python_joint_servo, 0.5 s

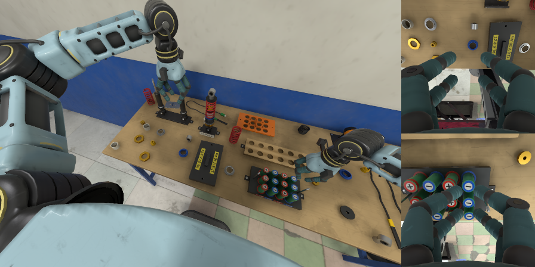R joints 81 71 -96 115 -99 78 -44, 415 -298 933, 0 0 -100, -2 -100 0, 14, tips 18 -15 131, 19 15 131, -19 15 131, -19 -14 131. L joints 105 54 -91 102 -79 99 -42, 470 238 1127, 0 0 -100, 0 -100 0, 30, tips 19 24 131, 19 -23 131, -19 -23 131, -19 23 131. Torso joints 757. Base. Camera 123 23 1447, 55 19 -81, 32 -95 0
right.servo_j([1.410, 1.246, -1.679, 2.006, -1.730, 1.355, -0.775])
right.gripper.move(0.014)
right.move_thumb(0.018, -0.015, 0.131)
right.move_index(0.019, 0.015, 0.131)
right.move_middle(-0.019, 0.015, 0.131)
right.move_ring(-0.019, -0.014, 0.131)
left.servo_j([1.838, 0.947, -1.587, 1.772, -1.376, 1.736, -0.731])
left.gripper.move(0.030)
left.move_thumb(0.019, 0.024, 0.131)
left.move_index(0.019, -0.023, 0.131)
left.move_middle(-0.019, -0.023, 0.131)
left.move_ring(-0.019, 0.023, 0.131)
torso.move(0.757)
base.move(0.000, 0.000, 0.000)

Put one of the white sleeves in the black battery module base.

right.servo_j([1.410, 1.240, -1.679, 1.995, -1.727, 1.356, -0.781])
right.gripper.move(0.015)
right.move_index(0.019, 0.016, 0.132)
left.servo_j([1.837, 0.944, -1.587, 1.768, -1.376, 1.736, -0.732])
left.move_thumb(0.019, 0.023, 0.130)
base.move(0.004, 0.002, -0.027)
